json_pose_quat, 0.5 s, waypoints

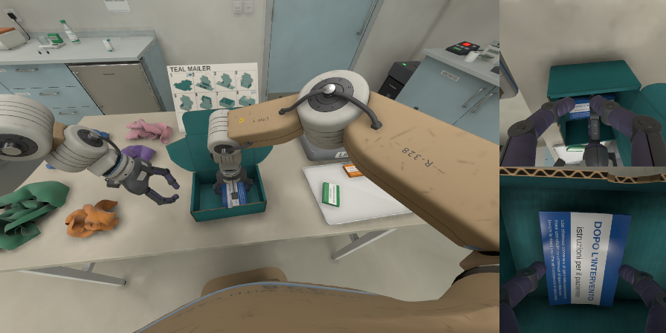R 424 -10 33, 10 0 -99, 2 100 0, 81, tips 0 -49 146, 0 49 147. L 393 163 132, 10 -42 -90, 99 1 10, 16, tips 0 17 146, 0 -16 146. Base. Head -10 50. Camera 99 -12 560, 63 -11 -77, -17 -99 0
{"right": {"position": [0.424, -0.010, 0.033], "rotation": [0.052, 0.009, 0.999, 0.000], "gripper": 0.081, "thumb": [0.000, -0.049, 0.146], "index": [0.000, 0.049, 0.147]}, "left": {"position": [0.393, 0.163, 0.132], "rotation": [0.189, 0.695, 0.684, -0.117], "gripper": 0.016, "thumb": [0.000, 0.017, 0.146], "index": [0.000, -0.016, 0.146]}, "base": [0.000, 0.000, 0.000], "head": [-0.173, 0.874]}

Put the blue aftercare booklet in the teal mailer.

{"right": {"position": [0.425, -0.010, 0.020], "rotation": [0.054, 0.008, 0.998, 0.001], "gripper": 0.090, "thumb": [0.000, -0.054, 0.146], "index": [0.000, 0.054, 0.147]}, "left": {"rotation": [0.190, 0.695, 0.683, -0.117], "index": [0.000, -0.017, 0.146]}}
